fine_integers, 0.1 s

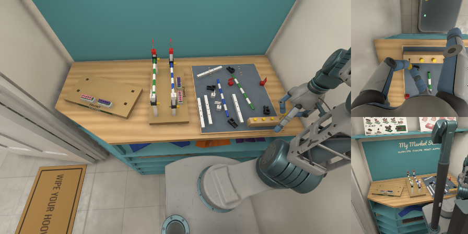R 334 -342 103, 0 -1 -100, 70 71 0, 8, tips 0 -14 158, 114 0 146, 0 14 158, -115 0 146. Base. Camera 6 159 673, 50 -3 -87, -5 -100 0
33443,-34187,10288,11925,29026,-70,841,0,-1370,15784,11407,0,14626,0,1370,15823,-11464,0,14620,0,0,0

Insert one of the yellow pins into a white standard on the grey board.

35062,-32147,11129,10554,29544,-64,0,0,-1114,15613,11394,0,14638,0,797,15572,-11766,0,14367,14,1,0
